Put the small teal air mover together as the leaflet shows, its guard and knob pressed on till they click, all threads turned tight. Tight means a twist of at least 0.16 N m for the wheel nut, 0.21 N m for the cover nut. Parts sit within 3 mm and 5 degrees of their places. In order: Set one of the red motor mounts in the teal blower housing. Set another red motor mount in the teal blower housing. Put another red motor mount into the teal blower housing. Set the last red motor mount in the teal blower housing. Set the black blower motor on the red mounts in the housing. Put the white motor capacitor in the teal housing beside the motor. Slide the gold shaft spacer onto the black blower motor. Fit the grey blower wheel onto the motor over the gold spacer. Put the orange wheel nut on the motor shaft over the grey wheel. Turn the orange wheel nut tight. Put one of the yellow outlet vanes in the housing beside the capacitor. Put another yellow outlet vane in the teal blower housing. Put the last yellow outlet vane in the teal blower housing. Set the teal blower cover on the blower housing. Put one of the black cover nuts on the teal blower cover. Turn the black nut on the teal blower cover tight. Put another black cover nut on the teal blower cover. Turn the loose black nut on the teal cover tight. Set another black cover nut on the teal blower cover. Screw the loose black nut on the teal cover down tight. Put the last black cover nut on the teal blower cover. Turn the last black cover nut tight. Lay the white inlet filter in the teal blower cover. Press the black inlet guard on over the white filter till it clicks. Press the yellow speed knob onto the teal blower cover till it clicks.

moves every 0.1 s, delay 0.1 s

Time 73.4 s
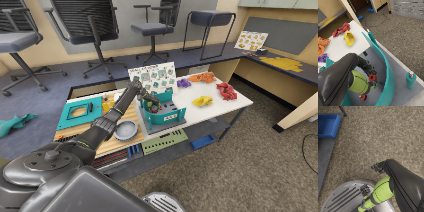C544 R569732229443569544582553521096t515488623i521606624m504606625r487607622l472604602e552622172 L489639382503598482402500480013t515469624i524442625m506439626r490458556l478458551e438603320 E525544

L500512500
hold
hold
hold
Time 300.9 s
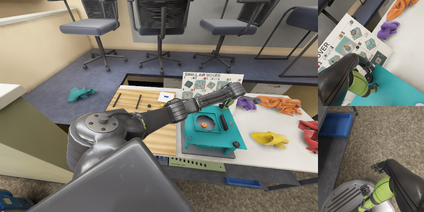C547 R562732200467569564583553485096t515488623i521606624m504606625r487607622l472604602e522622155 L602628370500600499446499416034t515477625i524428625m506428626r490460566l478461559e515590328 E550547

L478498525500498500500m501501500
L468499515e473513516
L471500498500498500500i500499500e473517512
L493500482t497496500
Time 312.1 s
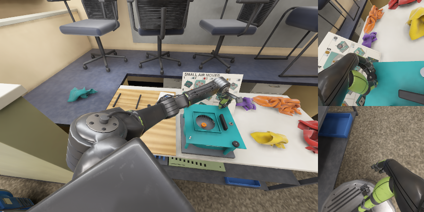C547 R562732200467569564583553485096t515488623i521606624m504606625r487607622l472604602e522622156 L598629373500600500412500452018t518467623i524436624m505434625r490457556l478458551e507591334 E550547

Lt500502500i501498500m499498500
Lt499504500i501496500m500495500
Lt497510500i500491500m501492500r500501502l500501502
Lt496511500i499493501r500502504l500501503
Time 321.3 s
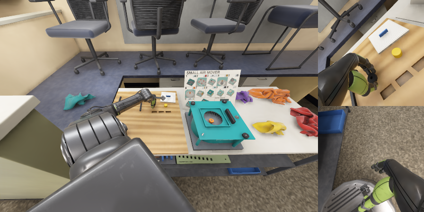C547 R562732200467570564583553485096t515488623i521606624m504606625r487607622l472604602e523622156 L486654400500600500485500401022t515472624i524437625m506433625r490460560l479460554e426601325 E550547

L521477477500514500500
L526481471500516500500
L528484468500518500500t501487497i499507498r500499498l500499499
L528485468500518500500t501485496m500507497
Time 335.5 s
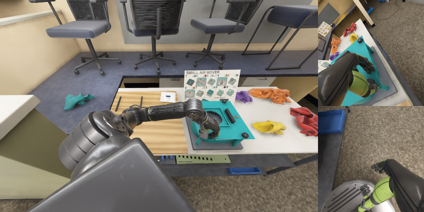C547 R562732201467569564583553485096t515488623i521606624m504606625r487607622l472604602e522622156 L558629322500600500400500498034t519479625i524429626m507429625r490460566l479461559e465607336 E550547

L481499512t491493499
L485500481t497497500
L495500462t499495500i500506500m500505500
L505500476t501496500i501503499
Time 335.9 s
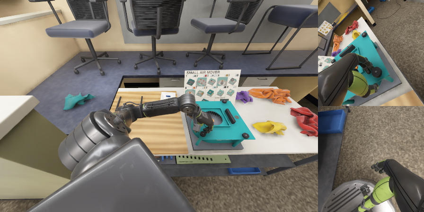C547 R562732200467570564583553485096t515488623i521606624m504606625r487607622l472604602e522622155 L553628328500600500400500497034t514477624i523428626m507429625r490460566l479461559e459605336 E550547

L509500499t501495500i500501499m501501499
L507499512t501495500m500500499
Lt500499500m500497500
Lt500491498i499505500m500506499r500500499l500500499
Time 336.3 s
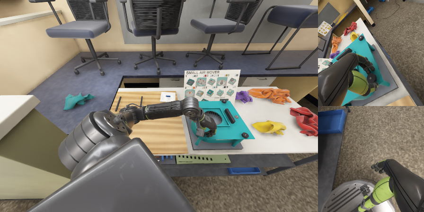C547 R562732200467569564583553485096t515488623i521606624m504606625r487607622l472604602e522622156 L555629324500600500400500498030t516474625i524428625m506430625r490460566l479461559e462606336 E550547

Lt501480493i499511498m500512497r500500497l500499498
Lt502468487i498517496m499517494l501500497
Lt503466485i499514495m499515494r500500497l501499497
Li499512496m499516494r500500497
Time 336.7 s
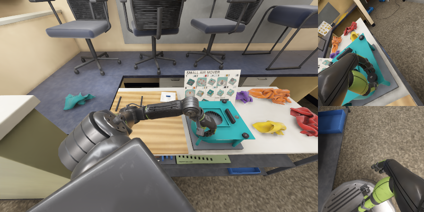C547 R562732200467569564583553485096t515488623i521606624m504606625r487607622l472604602e522622156 L556629324500600500400500498023t516472624i523435624m506434624r490460564l478461558e462606336 E550547

Lt503467486l501500498
Lr500500497l500500498
L502499500500506500500l500500498
L502499500500513500500r500499497l500500498
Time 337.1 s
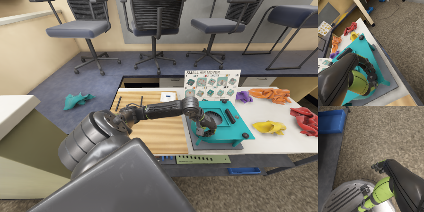C547 R562732200467569564583553485096t515488623i521606624m504606625r487607622l472604602e522622156 L555629324500600500400500499020t516471624i524437624m506434625r490460560l479460554e462606336 E550547

L502499500500516500500
L502499500500516499500t501467486r500499498l500499498
L502499500500516499500
L502499500500517500500
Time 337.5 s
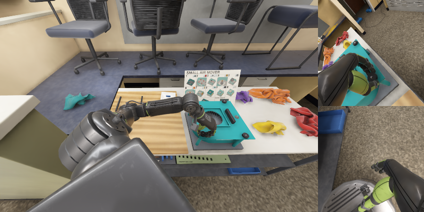C547 R562732200467569564583553485096t515488623i521606624m504606625r487607622l472604602e522622156 L555629324500600500402500521019t520470624i524437624m505435624r490459558l479460552e462604338 E550547

L502499500500517500500t497468486r499499499l500499499
L501499499500517500500
L501499499500517500500t493469486l500499499
L501499499500517500500i498512496r500499499
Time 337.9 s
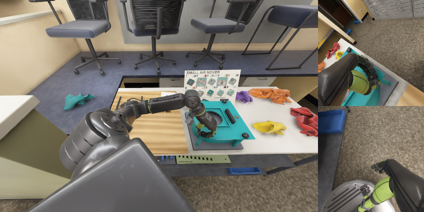C547 R562732200467569564583553485096t515488623i521606624m504606625r487607622l472604602e522622155 L555629324500600500409500541017t523469624i523436624m505437624r490458557l478459551e464601340 E550547

L501499499500517500500
L501499499500517500500t489470486
L500499499500513500500
L500499499500509500500t487471486r500499500
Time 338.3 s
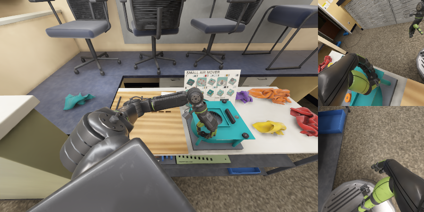C547 R562732200467569564583553485096t515488623i521606624m504606625r487607622l472604602e522622155 L555629324500600500423500564016t525468623i523436624m505438624r490457556l478458551e467600341 E550547

L500499499500507500500
L500499499500507500500t486471487
L500499499500506500500t485471487
L501499499500506500500
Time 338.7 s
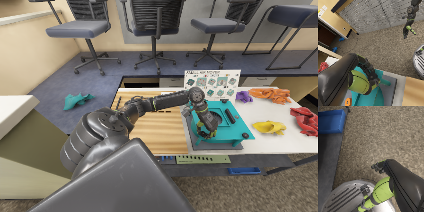C547 R562732200467569564583553485096t515488623i521606624m504606625r487607622l472604602e522622155 L555629324500600500428500570016t525468623i522436624m505438624r490457556l478458551e469599341 E550547

L500499500500499500500t483471486
hold
hold
hold
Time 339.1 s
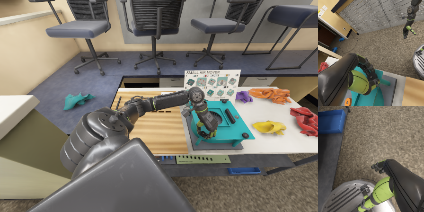C547 R562732200467569564583553485096t515488623i521606624m504606625r487607622l472604602e522622156 L555629324500600500428500570017t523468623i522436624m505437624r490457556l478458551e469600342 E550547

hold
Lt494482494i500508498m501508497
Lt498497500i500501500m500502500
Lt500502500i500498500m500498500
Lt498504500i499496500m500496500
Lt496510500i500492500m500492500r500501501l500501501
Lt492511500i501491500m501490500r500500503
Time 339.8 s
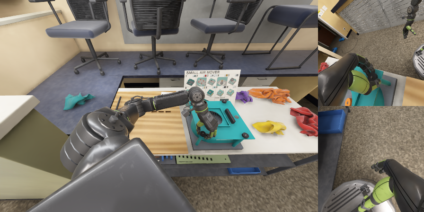C547 R562732200467569564583553485096t515488623i521606624m504606625r487607622l472604602e522622156 L555629324500600500429500570021t525470624i523433624m504435624r490457556l478458551e469599342 E550547

Lt492509501i501495501m501494501r500502506l501502505
Lt494503501i501500501r500501503l501501504
L500496499i500501501m501500501r500502506l501501506
L500487500i500501500
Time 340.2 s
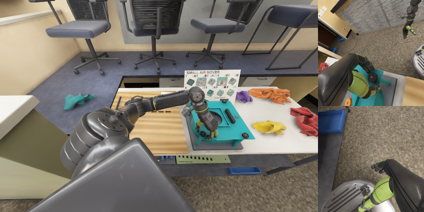C547 R562732200467569564583553485096t515488623i521606624m504606625r487607622l472604602e522622156 L555629324500600500429500570040t517481624i523426625m505426625r490458560l478460554e469599342 E550547

L498481505500498500500t499493500i500505500m501505500r500501505l500501504
L495484514500492500500
L492490523500486500500t500494500i500505500m500505500
L490497528500483500500t500497499i500501500m500501500
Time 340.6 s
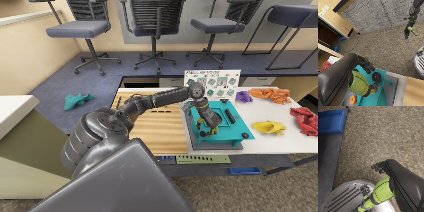C547 R562732200467569564583553485096t515488623i521606624m504606625r487607622l472604602e522622156 L554623327500600500425500567031t515476625i523430625m506430625r490460566l478461559e468597343 E550547

L489501531500481500500t501491498i500504499m500504499r500500498l501499499
L489502531500481500500t500498500i500501500m500501500r500500499l501500500
L489502531500481500500t500494499i500503499m500504499r500500499l500500499
L490502531500481500500t499504501i500500501m500500501r500500501l500500501
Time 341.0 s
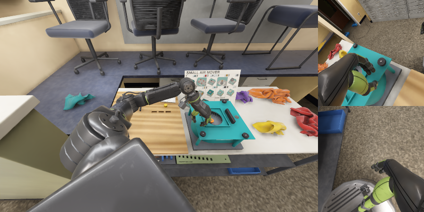C547 R562732200467569564583553485096t515488623i521606624m504606625r487607622l472604602e522622155 L550622339500600500410500544020t516469624i523434625m506434625r490460565l479461559e459595344 E550547

L490503531500481500500
L490502531500481500500
L490503531500482500500t500502500
L490502532501482500500
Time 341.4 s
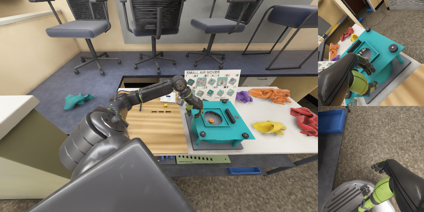C547 R562732200467569564583553485096t515488623i521606624m504606625r487607622l472604602e522622155 L546624353500600499402500518023t515472624i523434626m506434626r490460566l479461560e452593344 E550547

L489502531500481500500
L490502531500481500500m500500499
L490503531500481501500
L490502531501482500500
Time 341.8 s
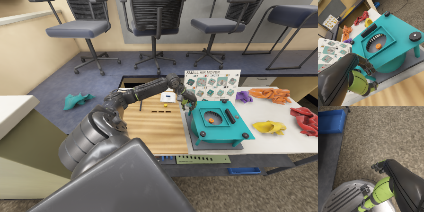C547 R562732200467569564583553485096t515488623i521606624m504606625r487607622l472604602e522622155 L541625366500600499401500490024t515473624i523434626m506434626r490460566l479461560e447591344 E550547

L490502530501482500500
L490502530500481500500
L490502531500481500500
L490502531501482501500
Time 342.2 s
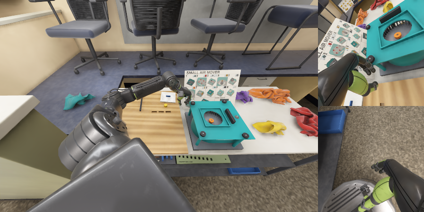C547 R562732200467569564583553485096t515488623i521606624m504606625r487607622l472604602e522622155 L537626378500600500406500466024t515473624i523434626m506434625r490460566l479461560e446590344 E550547

L490502530501482501500
L490502530500481500500
L490502531500481500500
L490501531501481500500
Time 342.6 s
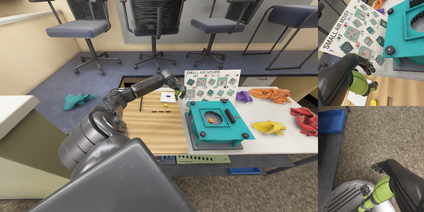C547 R562732200467569564583553485096t515488623i521606624m504606625r487607622l472604602e522622155 L532627393500600500421500439024t515473624i523434626m506434625r490460566l479461560e447591344 E550547

L491501530501481500500
L490502530500482500500
L490502531500482501500
L490502531501481501500
